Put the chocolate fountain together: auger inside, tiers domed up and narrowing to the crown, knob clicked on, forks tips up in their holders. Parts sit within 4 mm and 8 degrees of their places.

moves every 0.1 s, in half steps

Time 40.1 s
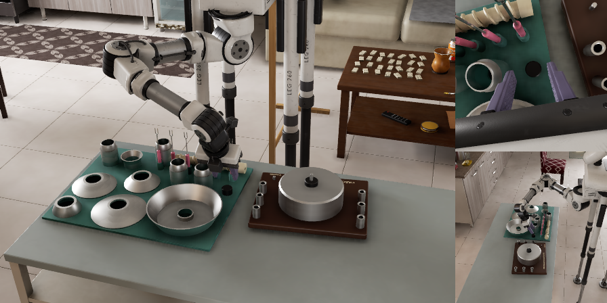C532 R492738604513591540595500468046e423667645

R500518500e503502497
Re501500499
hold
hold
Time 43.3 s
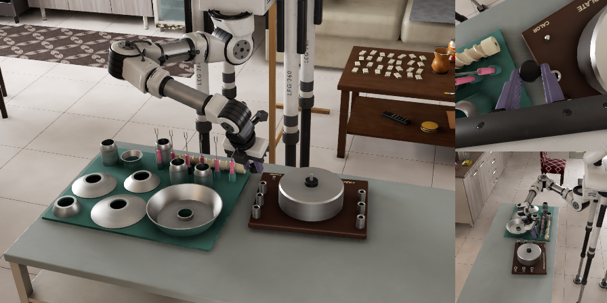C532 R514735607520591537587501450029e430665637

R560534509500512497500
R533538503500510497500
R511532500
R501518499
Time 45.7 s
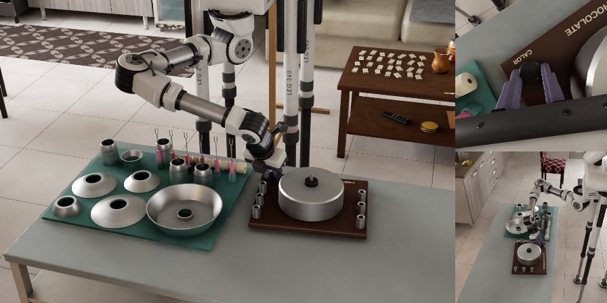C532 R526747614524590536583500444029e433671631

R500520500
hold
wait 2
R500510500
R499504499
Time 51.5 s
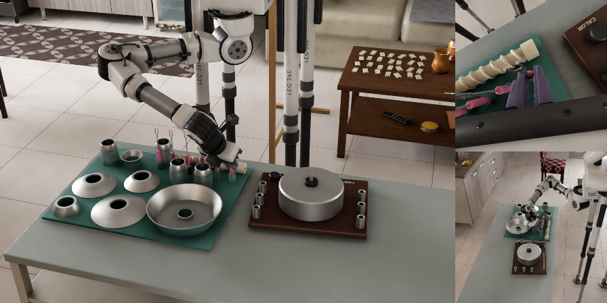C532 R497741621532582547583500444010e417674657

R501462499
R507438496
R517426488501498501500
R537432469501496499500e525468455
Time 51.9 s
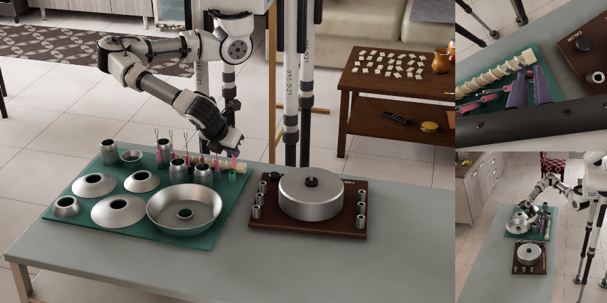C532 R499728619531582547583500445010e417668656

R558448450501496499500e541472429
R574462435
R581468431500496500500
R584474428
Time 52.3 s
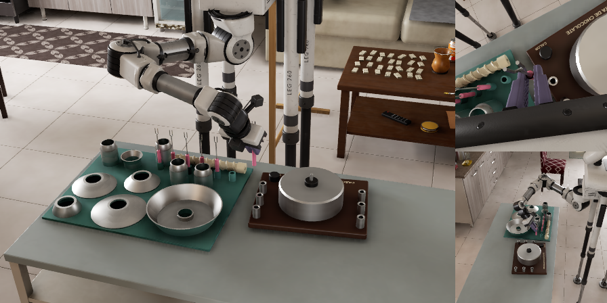C532 R515720606530582549585500447010e428664639

R584478428500496500500
R584484428
R585488426499498499500e584500428
R585494426499498499500e591500432
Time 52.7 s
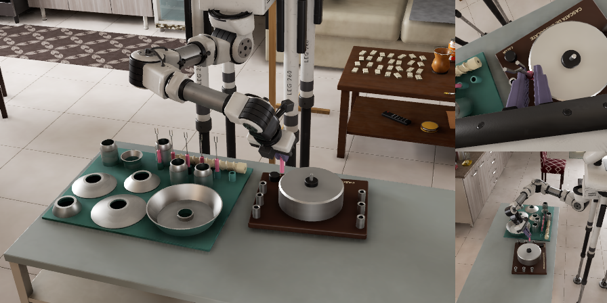C532 R532716590529582550586500449010e445664622

R585500426497496500500e598504436
R587506425e605508440
R585510424500496500500
R584514425
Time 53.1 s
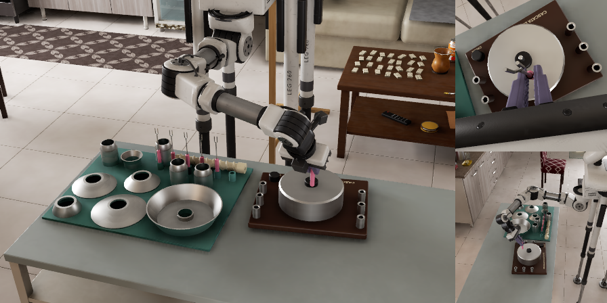C532 R550717575528581551588500452010e467666609

R584520428497498500500
R584524428497498500500
R580528427497496500500
R570530437
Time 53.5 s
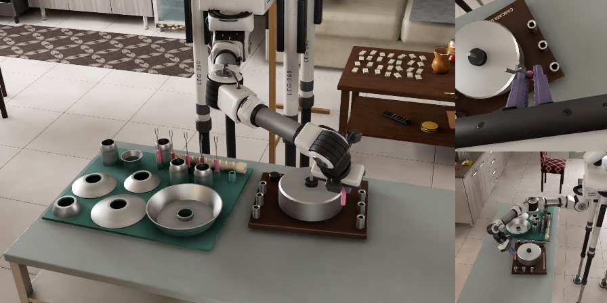C532 R565721561527582551588500453010e494671603

R556528449
R533528468499498501500
R515528484
R503522494
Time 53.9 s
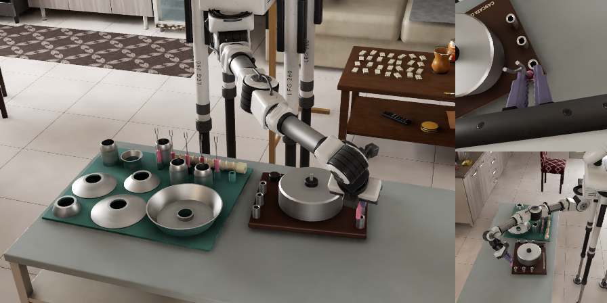C532 R574727554526582551589500455010e516676604

R500510497
hold
hold
R506500514
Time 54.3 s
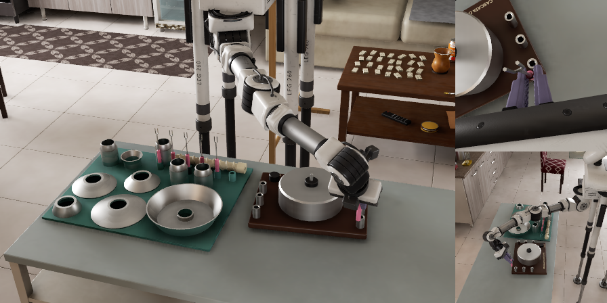C532 R574728554526582551589500455010e517677604

R514502529
R514504532
R511508527
R506510514
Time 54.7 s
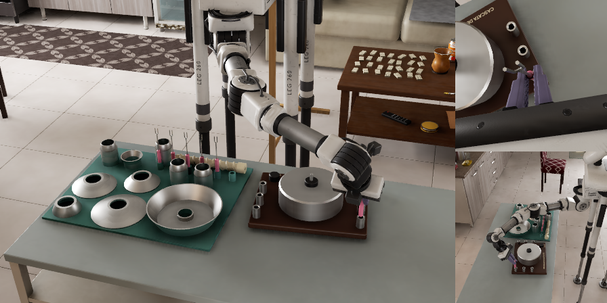C532 R577729560525582551589500455010e508676603

R503508506
R500508500
R500510500
R500522500
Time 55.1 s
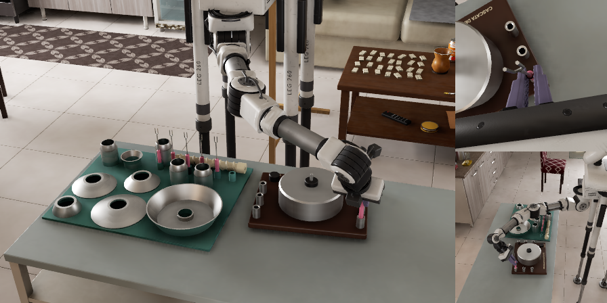C532 R577731560526582551589500455010e508677603

R500532500
R500536500
R500532500
R500520500
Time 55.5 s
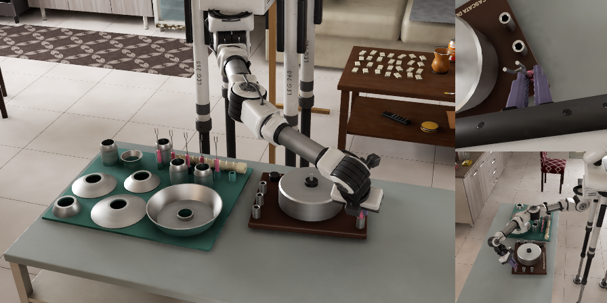C532 R577738560526582551589500455010e509681603

hold
hold
R500506500500500500514
hold
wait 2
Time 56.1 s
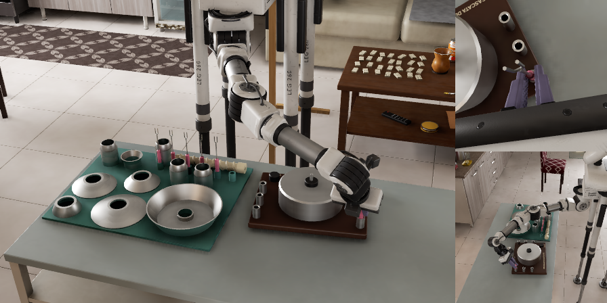C532 R577738560526582551589500455019e509681603

hold
hold
R497490494
R494478486
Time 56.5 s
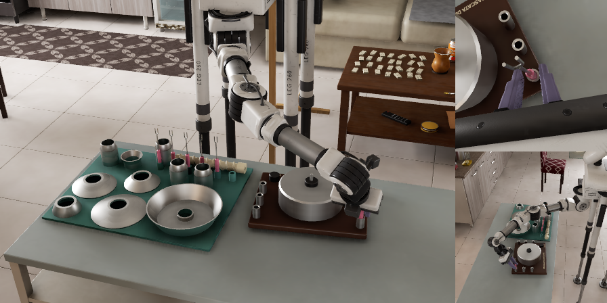C532 R576737559526582551589500455024e509681603

R487462479
R477450475
R460452487500498500500
R442468512e421472494
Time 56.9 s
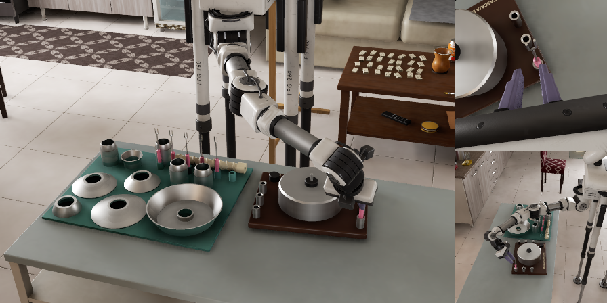C532 R570728556526582551589500455024e509677603

R425486537500496500500e375474499
R414496554
R410502564500496500500
R409500565500496500500
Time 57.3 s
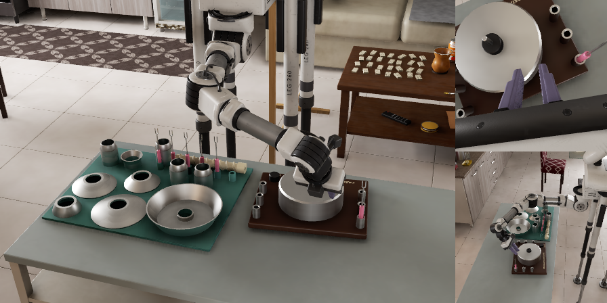C532 R553728568524582551591500458024e482673604

R407500567503496500500
R407502567503496500500e392488539
R409502565501496499500
R409502565500496500500
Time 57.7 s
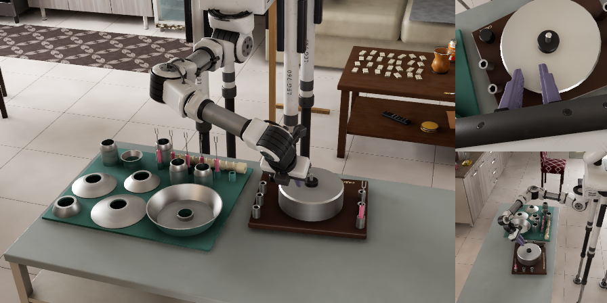C532 R534728581523582552592499460024e458670612

R407502564501496501500
R407502564501494501500
R407502564e422488564
R409502565501496499500e425486569
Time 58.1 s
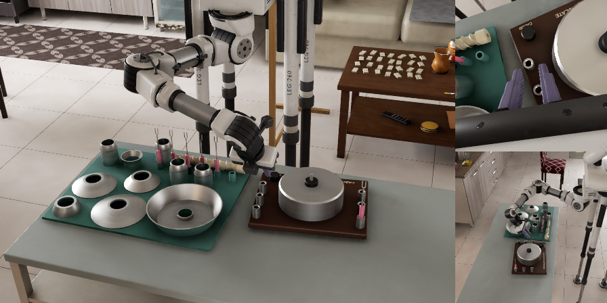C532 R515728595521582553593500463024e440669625

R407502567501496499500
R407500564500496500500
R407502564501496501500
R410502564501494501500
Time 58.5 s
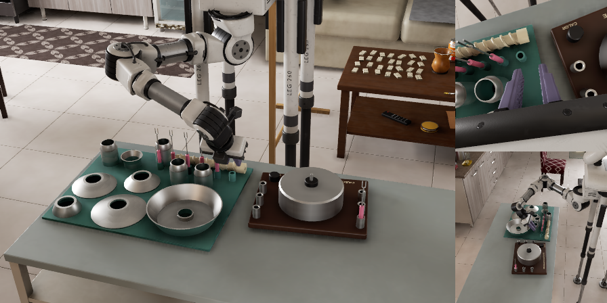C532 R498729607520582553594500465024e426667642

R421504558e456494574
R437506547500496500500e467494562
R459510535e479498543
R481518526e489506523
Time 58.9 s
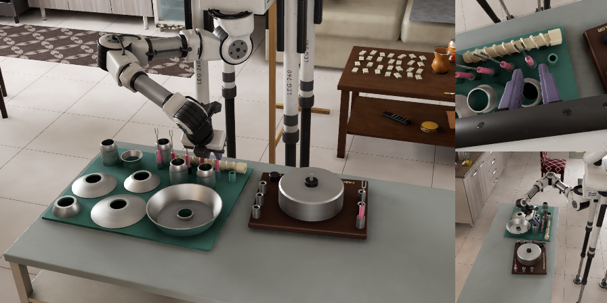C532 R484730618519582554595500467024e418666656

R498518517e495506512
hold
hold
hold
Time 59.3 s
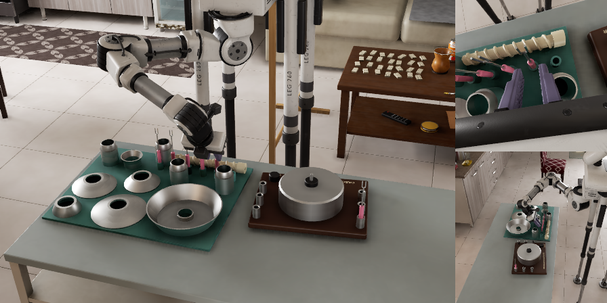C532 R484732620519582554595500467024e417667657

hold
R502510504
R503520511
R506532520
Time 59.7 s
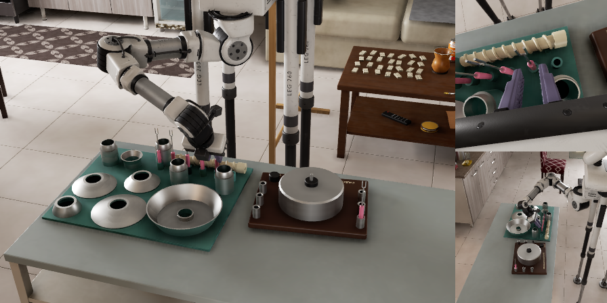C532 R485735621519582554595500467024e417668657

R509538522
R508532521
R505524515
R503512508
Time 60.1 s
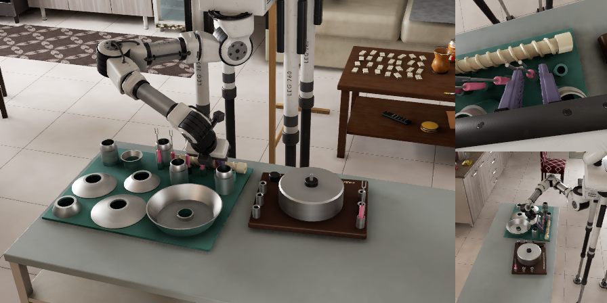C532 R486741625519582554595500467024e416672658

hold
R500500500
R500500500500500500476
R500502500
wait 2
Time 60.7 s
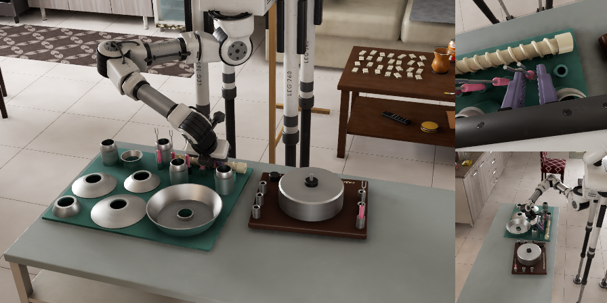C532 R486741625519582554595500467011e416672659

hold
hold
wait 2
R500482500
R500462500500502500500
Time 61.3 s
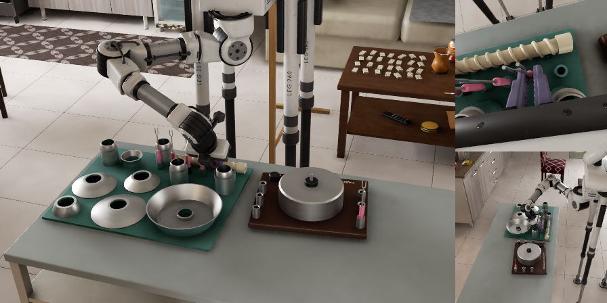C532 R486740625519582554595500467009e416671659

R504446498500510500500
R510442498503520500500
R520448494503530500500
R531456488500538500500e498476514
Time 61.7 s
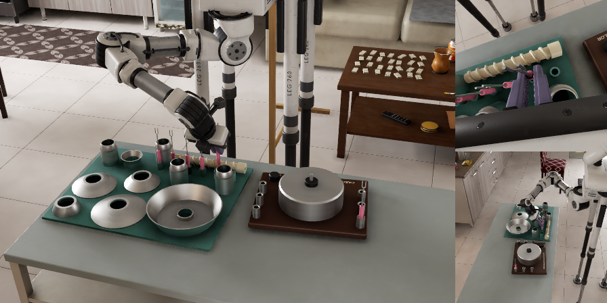C532 R488729624525582551589500455009e415666662

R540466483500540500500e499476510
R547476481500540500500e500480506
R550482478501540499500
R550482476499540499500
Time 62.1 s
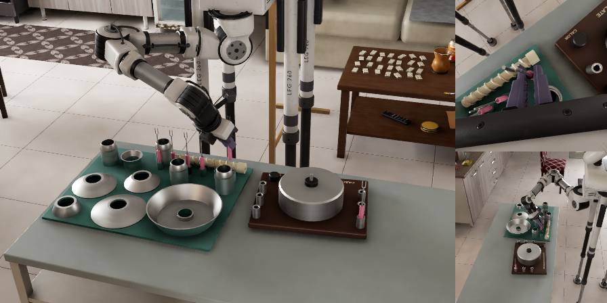C532 R498723620539582542573501431009e416662663

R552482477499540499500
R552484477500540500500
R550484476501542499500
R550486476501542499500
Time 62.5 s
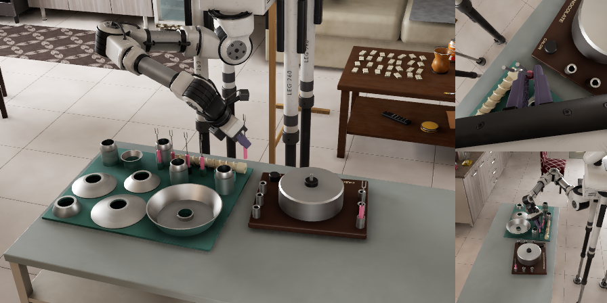C532 R508720615549582529550501413009e416659662

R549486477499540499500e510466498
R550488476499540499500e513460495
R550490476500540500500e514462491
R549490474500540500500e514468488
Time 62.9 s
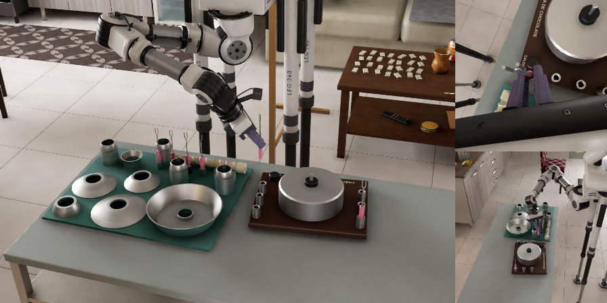C532 R517717611555582515526500403009e419651660

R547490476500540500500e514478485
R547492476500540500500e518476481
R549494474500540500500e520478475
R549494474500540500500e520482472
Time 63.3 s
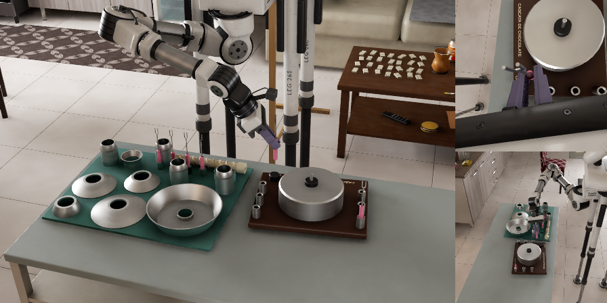C532 R529716604557582497494501400009e423646656

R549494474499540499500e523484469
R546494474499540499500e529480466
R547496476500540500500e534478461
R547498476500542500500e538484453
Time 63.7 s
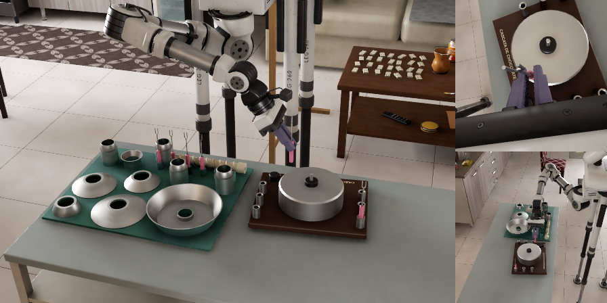C532 R539714599554582480466500406009e429642649

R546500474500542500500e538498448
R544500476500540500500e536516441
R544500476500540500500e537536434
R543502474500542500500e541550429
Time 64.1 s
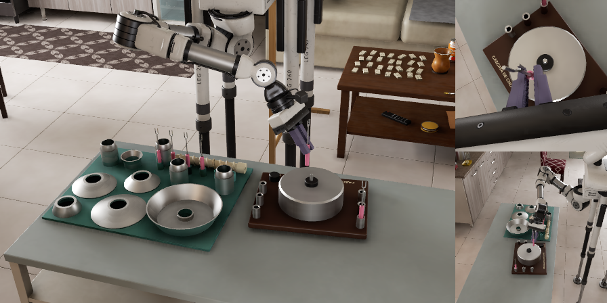C532 R549714594546582466440500420009e436645636

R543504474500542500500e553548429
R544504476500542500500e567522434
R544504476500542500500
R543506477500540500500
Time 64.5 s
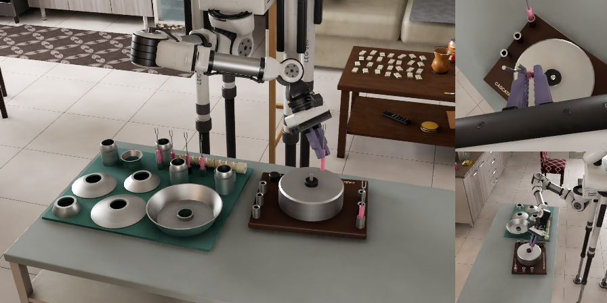C532 R557715589536582455421500438009e449651622

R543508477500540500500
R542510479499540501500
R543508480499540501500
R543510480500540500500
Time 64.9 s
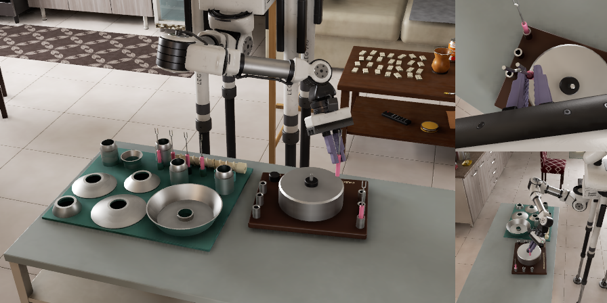C532 R567717584519582446406500467009e467650613

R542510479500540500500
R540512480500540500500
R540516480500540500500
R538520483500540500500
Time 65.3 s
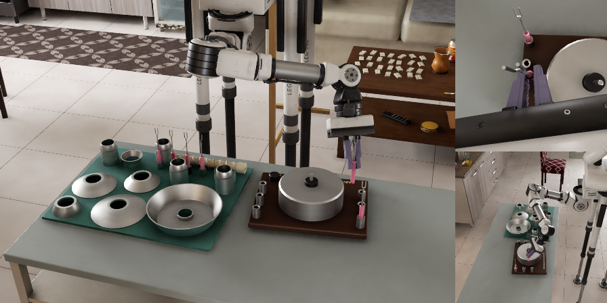C532 R575719580505582443400500492009e486652607

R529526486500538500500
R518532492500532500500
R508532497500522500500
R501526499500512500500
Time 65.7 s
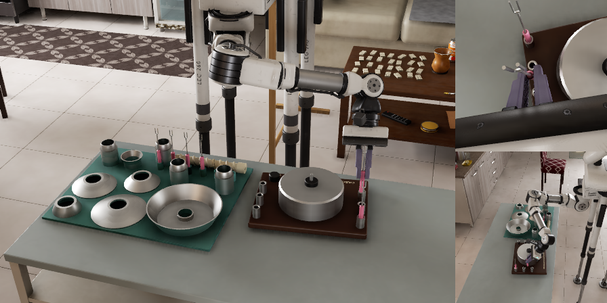C532 R580726577489582444402500519009e498657605

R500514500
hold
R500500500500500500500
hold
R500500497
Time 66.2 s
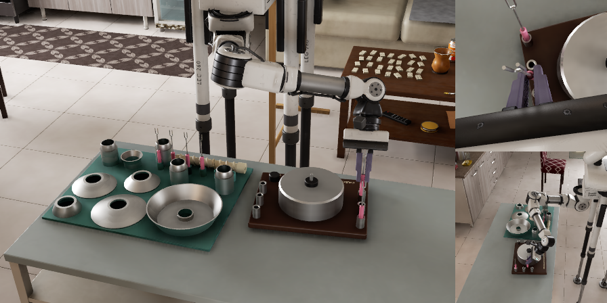C532 R580728577488582444402500521009e499658604

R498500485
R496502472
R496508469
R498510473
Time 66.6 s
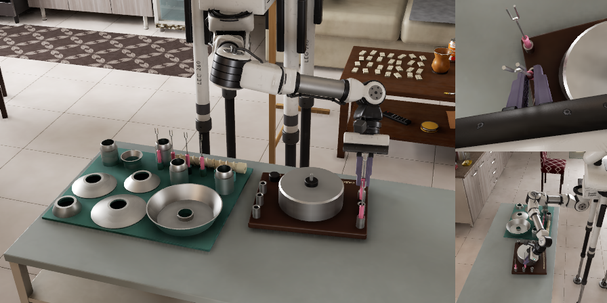C532 R579728573488582444402500521009e498659604

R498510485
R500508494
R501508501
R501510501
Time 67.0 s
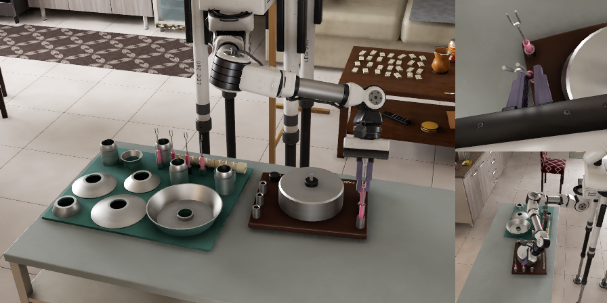C532 R579730571488582444402500521009e498660604

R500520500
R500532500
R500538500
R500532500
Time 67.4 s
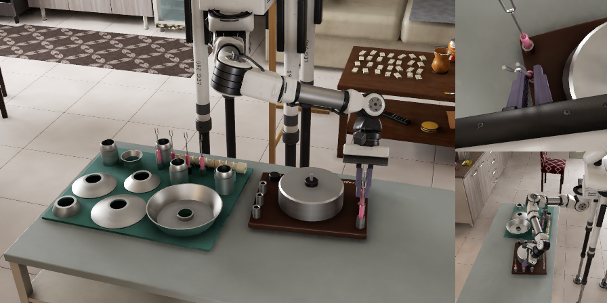C532 R579735571488582444402500521009e499663603

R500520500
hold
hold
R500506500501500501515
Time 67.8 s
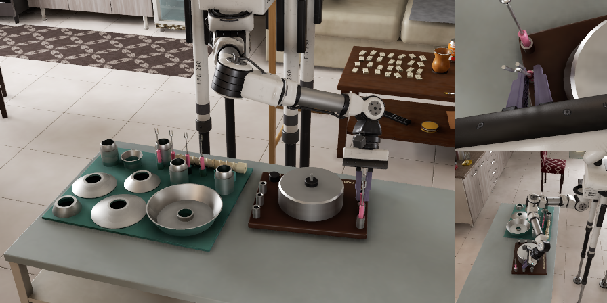C532 R579738571488582443402500521009e500664603

hold
hold
R499506499501500499500
hold
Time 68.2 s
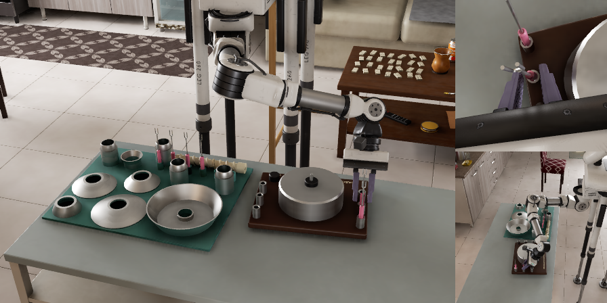C532 R579739571488582444402500521024e500664603

hold
R502490507
R503478514
R505464524500494500500
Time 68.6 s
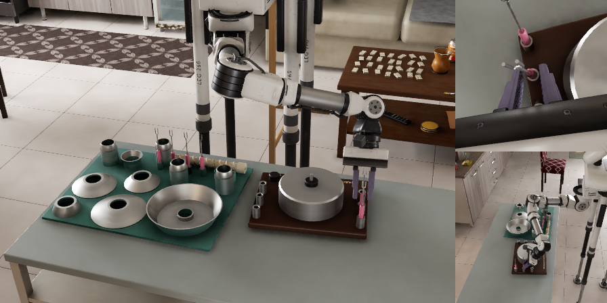C532 R579736572488582444402500521024e499663603

R502456530500484500500
R495456531500474500500
R487462529500466500500e449464510
R475470523500462500500e433466514
